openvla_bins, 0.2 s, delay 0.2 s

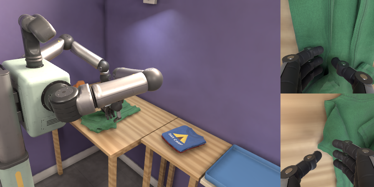R -166 151 1314, -19 81 55, -69 -51 52, 21, tips 0 -20 145, 23 19 146, 0 19 146, -23 19 146. L -224 113 1478, 0 93 37, 70 26 -66, 15, tips 0 17 145, 23 -16 147, 0 -16 146, -23 -16 147. Base. Camera 788, 6 -90 -43

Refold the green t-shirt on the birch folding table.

130 129 129 125 128 125 57 128 127 128 128 129 128 128 129 128 128 129 128 128 119 122 127 126 127 51 128 129 128 128 126 128 128 126 128 128 126 128 128 128 128
